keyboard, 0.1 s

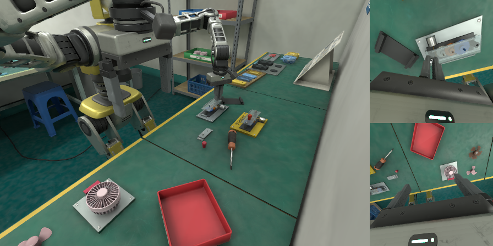R -79 171 343, 0 100 0, -61 0 -79, 110. L 154 428 847, 0 100 0, -93 0 -37, 7. Base. Camera 485, -1 56 83, 100 1 0

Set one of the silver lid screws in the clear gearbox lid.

L> q12 z15
